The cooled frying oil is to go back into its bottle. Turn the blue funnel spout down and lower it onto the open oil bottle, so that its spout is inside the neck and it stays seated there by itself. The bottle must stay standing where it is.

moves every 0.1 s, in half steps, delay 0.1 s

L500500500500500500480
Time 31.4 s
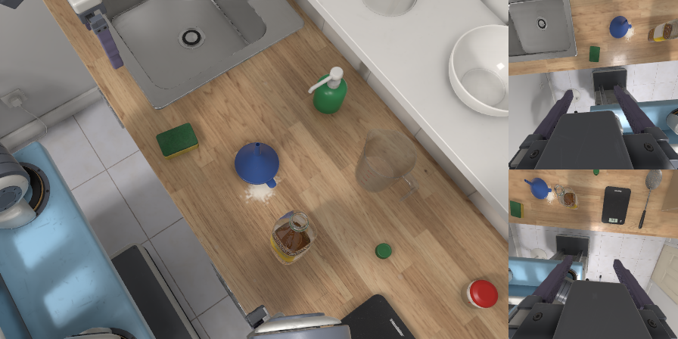C569 R510644245500600500557500418080e440600238 L441660364500600500557500418080e388600313

L504504498497498499500
L512514497491496499500
L525532493480490500500
L543552493467484499500
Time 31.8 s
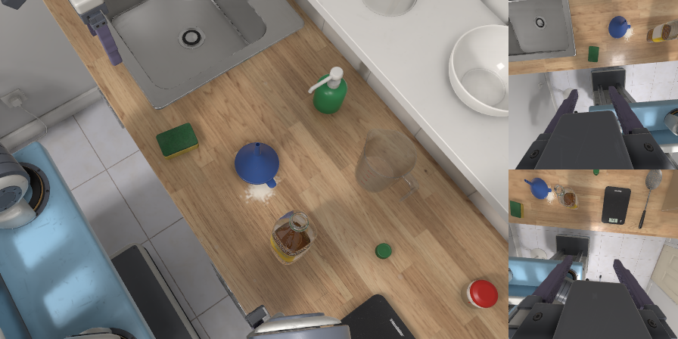C569 R510644245500600500557500418080e440600238 L442661364500600498558498418060e389600313

L561570489454476500500
L573584488445470499500
L581592487439464500500
L582596489435460501500
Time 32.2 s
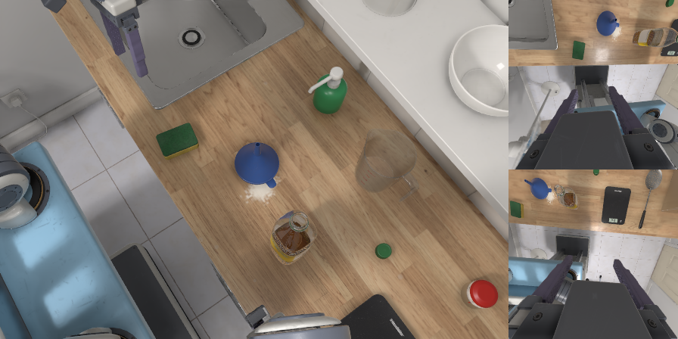C569 R510644245500600500557500418080e440600238 L453674362502595470569477432060e402602328

L583596491434456502500
L582594493434454504500
L581592496434452504500
L578590499435450506500
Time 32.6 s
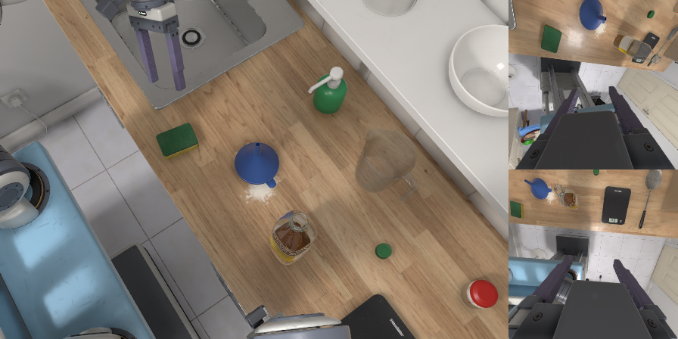C569 R510644245500600500557500418080e440600238 L464687361510581443582460458060e413609342

L578590504436450508500
L575590507437448510500
L574592510437448511500
L570594511438446513500
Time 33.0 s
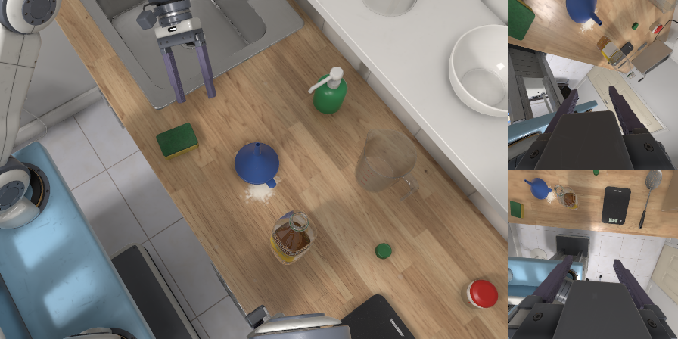C569 R510644245500600500557500418080e440600238 L476701361525558423590457497060e423622359

L566596513438446513500
L563598515439446515500
L558602514440446517500
L556606513440446517500
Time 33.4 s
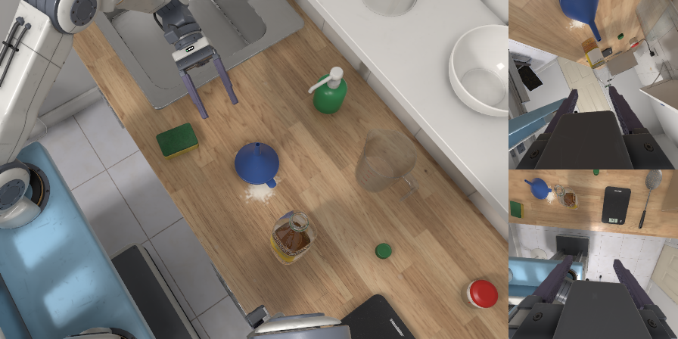C569 R510644245500600500557500418080e440600238 L487716363545533417588470536060e429640372

L546602511446450516500
L539592510454456515500
L527572506466466512500
L519552503475476508500
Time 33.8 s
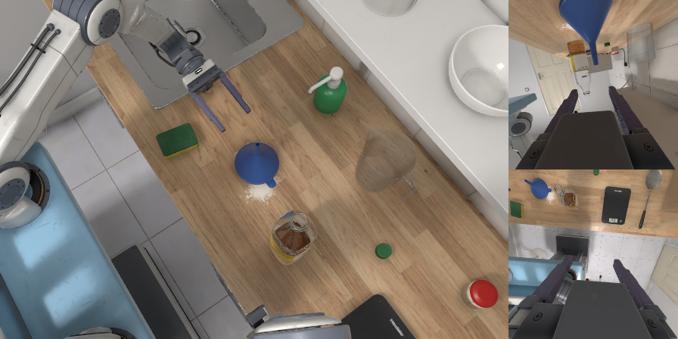C569 R510644245500600500557500418080e440600238 L494732364564515424577492563060e433658380

L510532502485484506500
hold
hold
hold
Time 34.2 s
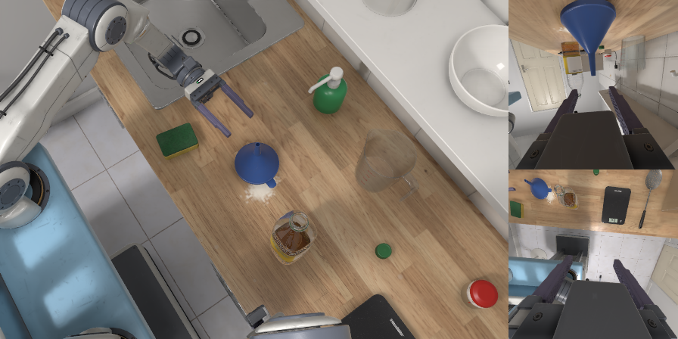C569 R510644245500600500557500418080e440600238 L496737365570511429571500570060e433665382

hold
L502502499
L508510492
L517524484
L529542472499500498500
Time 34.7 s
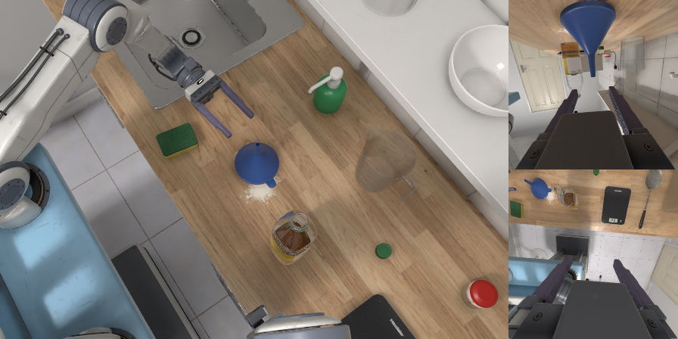C569 R510644245500600500557500418080e440600238 L497739364570511429571500570060e434666382

L542556460
L548564455
L549564453
L545554457
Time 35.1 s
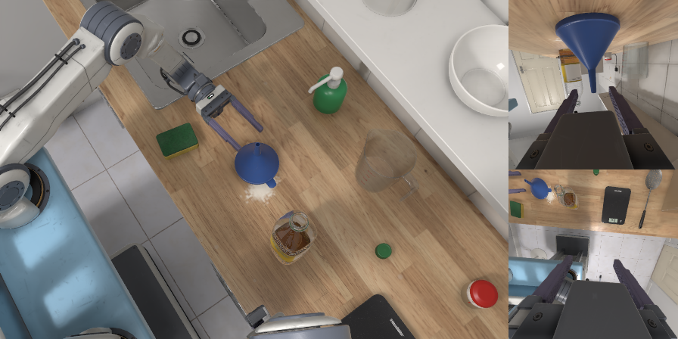C569 R510644245500600500557500418080e440600238 L503747359570510429571500570060e439673380

L537542465
L528528473
L518516481
hold
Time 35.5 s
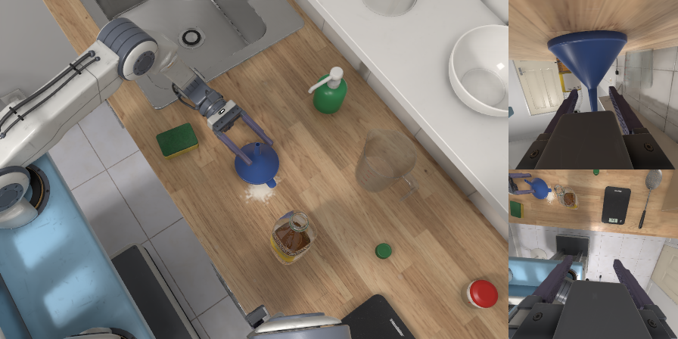C569 R510644245500600500557500418080e440600238 L509753353570510429571500570060e444680376

hold
hold
hold
L500500500500500500460
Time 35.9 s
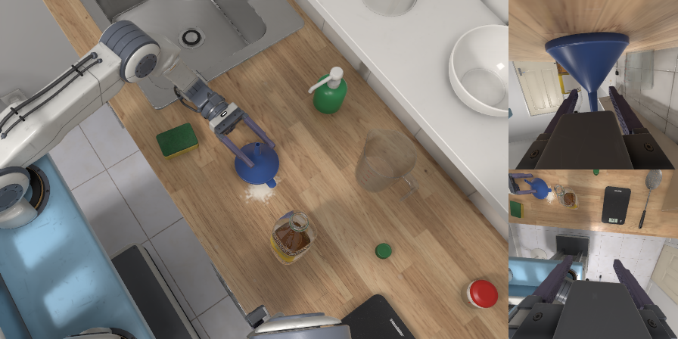C569 R510644245500600500557500418080e440600238 L509754352570510429571500570060e445680375

L500500500500500500460
L500500500500500500460
L500500500500500500480
hold
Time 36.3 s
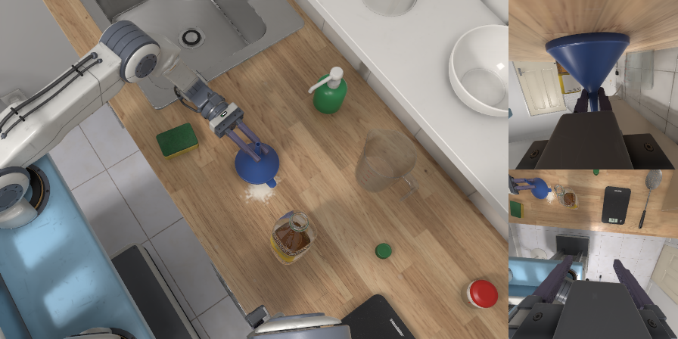C569 R510644245500600500557500418080e440600238 L510754352570510429571500570017e445680375

L500494500
L500484500502500499500
L500466500508502492500
L499450498515504485500
L499430498527506471500
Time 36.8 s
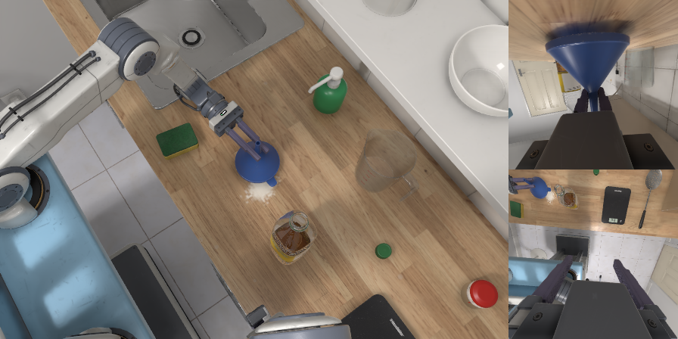C569 R510644245500600500557500418080e440600238 L510751352570510429571497570017e445678375

L499416498537508460500
L500404500549510447500
L500398500558512436500
L499396498561512428500
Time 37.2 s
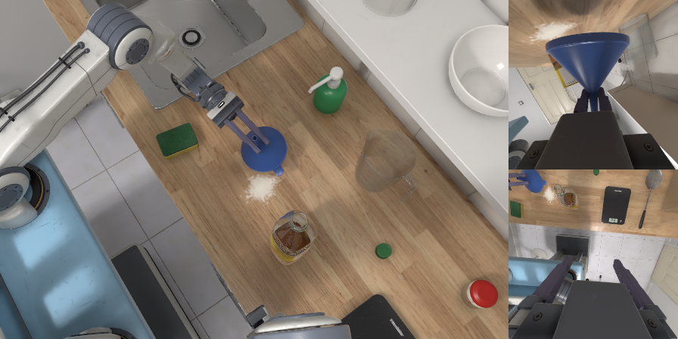C569 R510644245500600500557500418080e440600238 L510738352569510428570467563017e444667374

L499396498564514425500
L498396496563514423500
L499396494562514421500
L503398486559514420500
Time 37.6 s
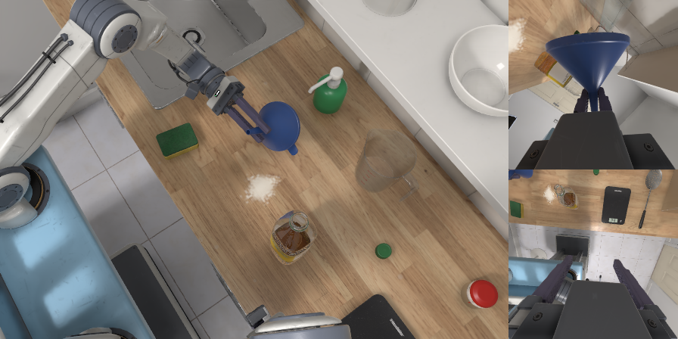C569 R510644245500600500557500418080e440600238 L509720352567506426547420536017e441653371

L507402475557514419500
L511406460556514417500
L515414448553512416500
L519420433553512416500
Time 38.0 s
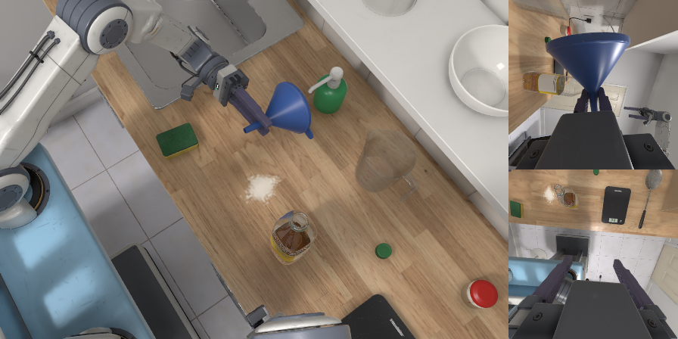C569 R510644245500600500557500418080e440600238 L511706348563502423513401509017e441646368

L525428420551512415500
L531434404550514413500
L534442392547514412500
L539450381547512412500
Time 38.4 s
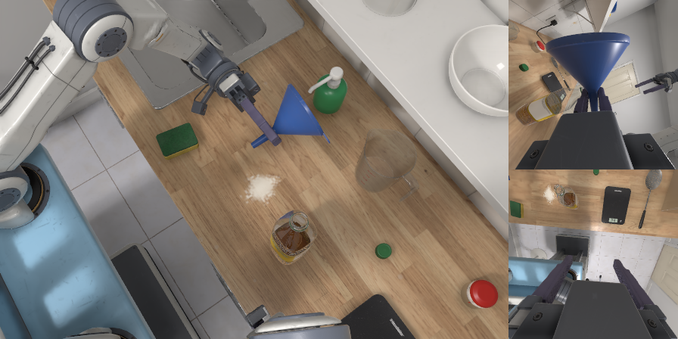C569 R510644245500600500557500418080e440600238 L515695335557496418467407482017e443640360

L539458377545512411500
L537464378542512410500
L534472386542512410500
L530480398540512411500
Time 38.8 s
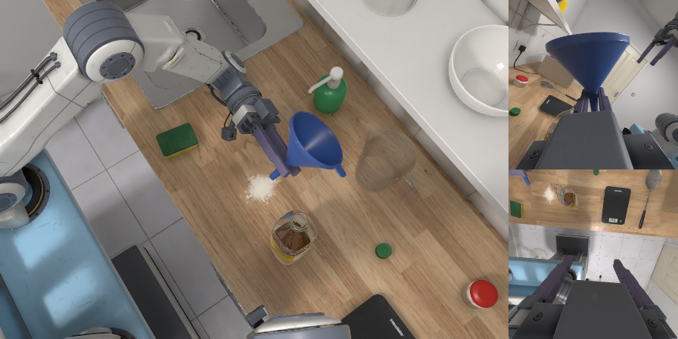C569 R510644245500600500557500418080e440600238 L521688316547491412427440467017e449638350

L525486411536512415500
L521496426530510427500
L516504441522508440500
L511512459517506458500
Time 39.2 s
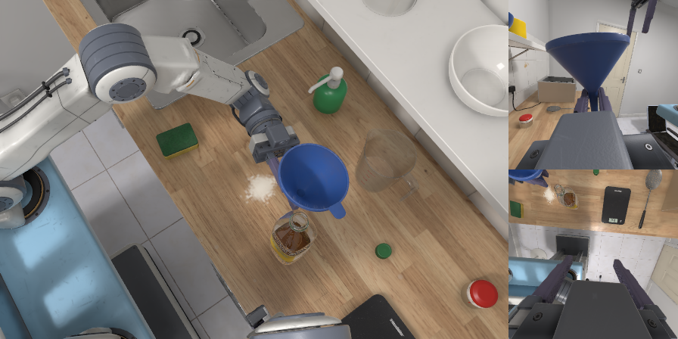C569 R510644245500600500557500418080e440600238 L525686302537489408408484465017e454640342

L508518473511504474500
L504522485
L501520493502500495500
L500516496
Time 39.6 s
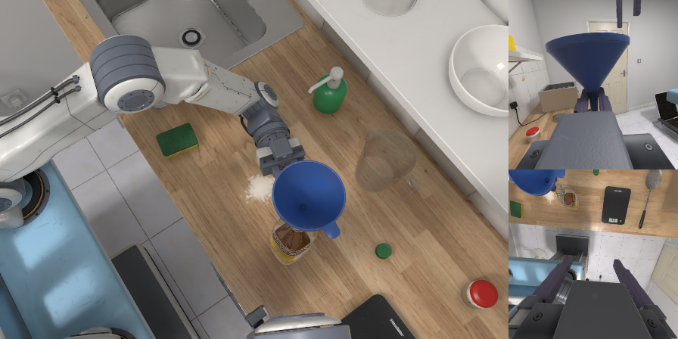C569 R510644245500600500557500418080e440600238 L526689297533489406406500467017e457643339

L499512498
hold
L500504500
hold
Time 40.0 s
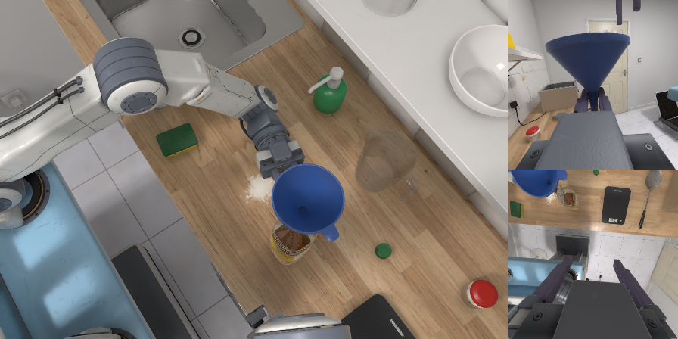C569 R510644245500600500557500418080e440600238 L526691297533489406406500466017e458644339

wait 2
L500502500
L500504500
L503510501
L503516501
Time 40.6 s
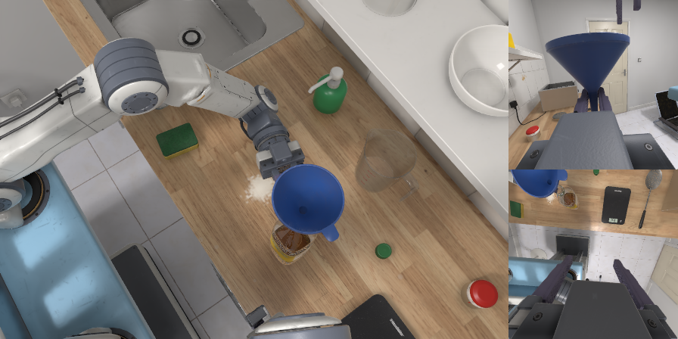C569 R510644245500600500557500418080e440600238 L526692297533489406406500466017e458645339

L503524501
L500528500
L500532500
L500532500
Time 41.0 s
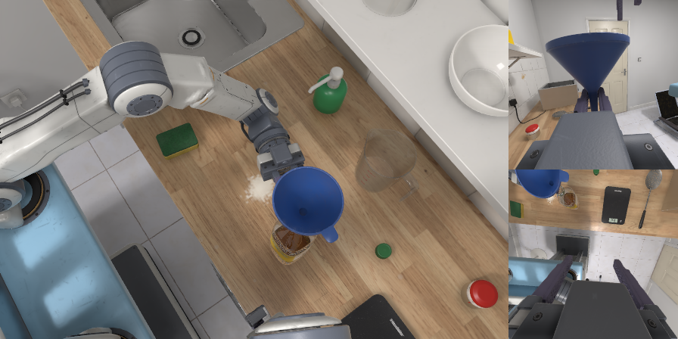C569 R510644245500600500557500418080e440600238 L526695297533489406406500466017e459647340

L500532500
L500530500
L500524500
L500518500
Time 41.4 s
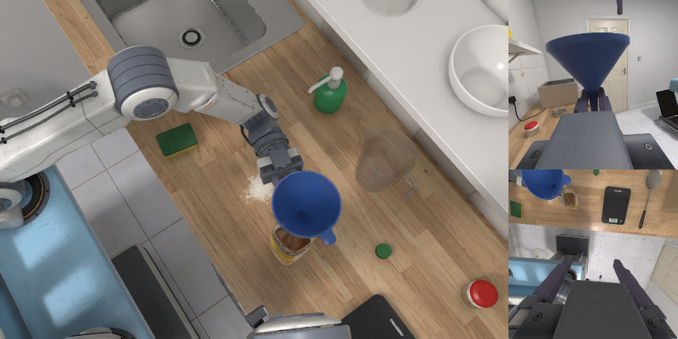C569 R510644245500600500557500418080e440600238 L526700297533489406406500466017e461650340

L500510500
hold
hold
hold
L500500500500500500523
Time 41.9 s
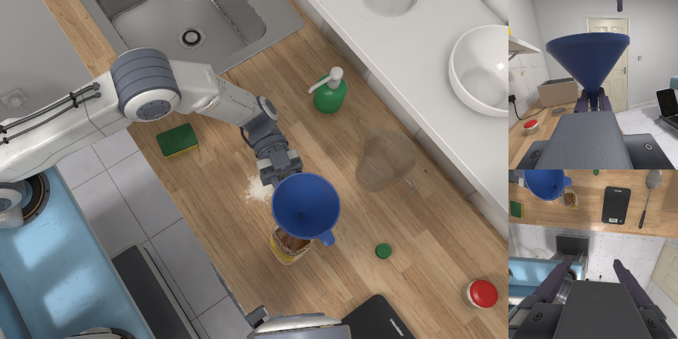C569 R510644245500600500557500418080e440600238 L526702297533489406406500466017e461652341

hold
hold
L500500500
hold
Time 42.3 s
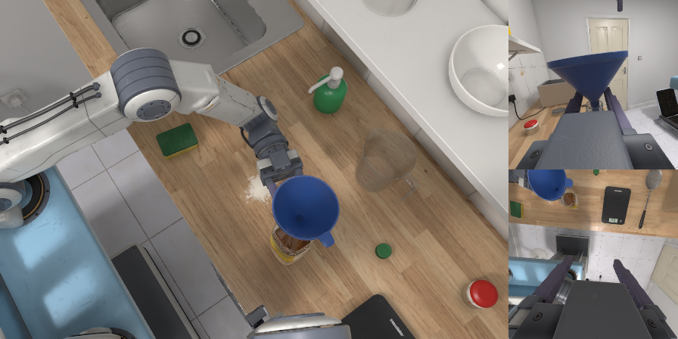C569 R510644245500600500557500418080e440600238 L526702297533489406406500466040e461652341

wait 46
L500502500
L500506500
L500510500
L500514500
L500516500
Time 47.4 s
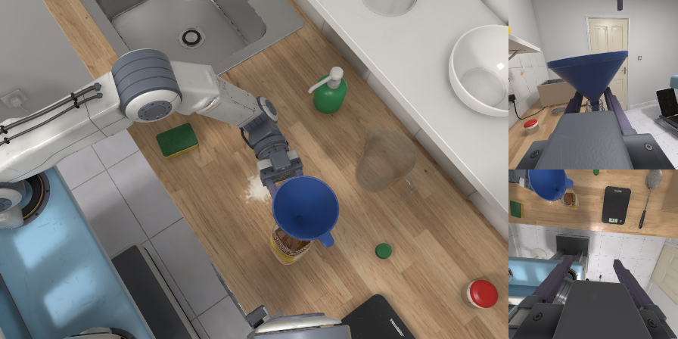C569 R510644245500600500557500418080e440600238 L526703297533489406406500466040e462653341

L500516500
L500514500
L500512500
hold
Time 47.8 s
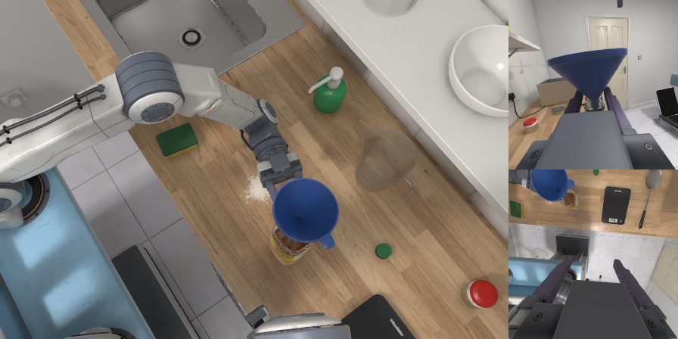C569 R510644245500600500557500418080e440600238 L526706297533489406406500466040e462655341

hold
hold
hold
L496500506500500500540
L492500517
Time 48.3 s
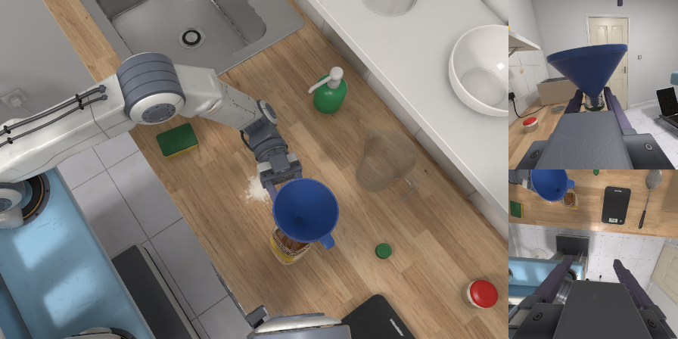C569 R510644245500600500557500418080e440600238 L526706297533489406406500466040e462655341

L485502537
L480502556
L472504582
L464504598
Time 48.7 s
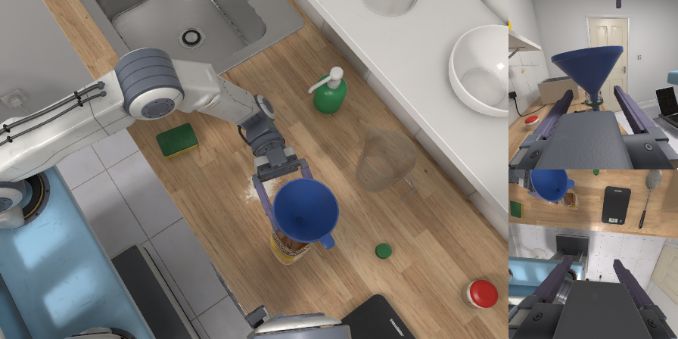C569 R510644245500600500557500418080e440600238 L525706302534489406406500466080e461656344

L462504605
L464504598
L472504577
L480502554
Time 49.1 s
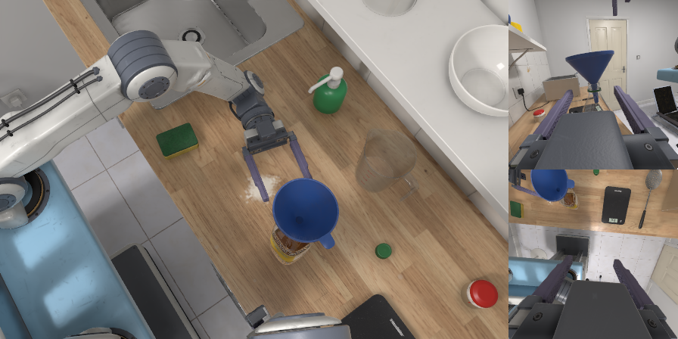C569 R510644245500600500557500418080e440600238 L519707317534490406406500466080e457657353

L487502531
hold
hold
hold
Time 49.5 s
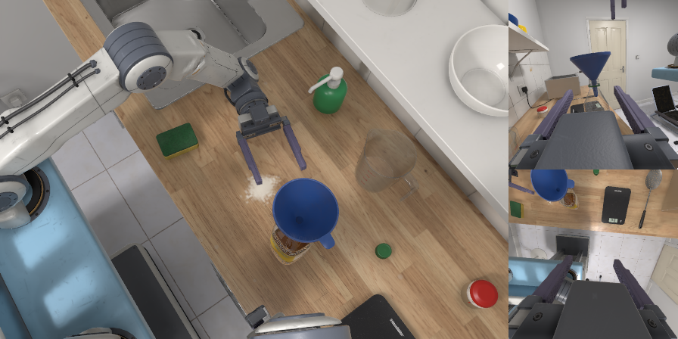C569 R510644245500600500557500418080e440600238 L517708324533489406406500466080e455659358

hold
hold
hold
hold
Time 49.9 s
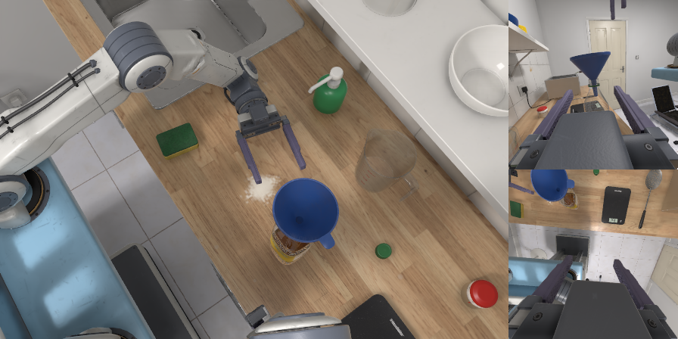C569 R510644245500600500557500418080e440600238 L517708324533489406406500466080e455659358

hold
hold
hold
hold
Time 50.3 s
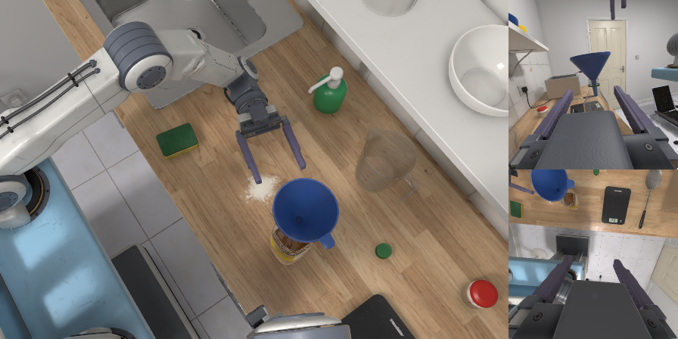C569 R510644245500600500557500418080e440600238 L517708324533489406406500466080e455659358

done
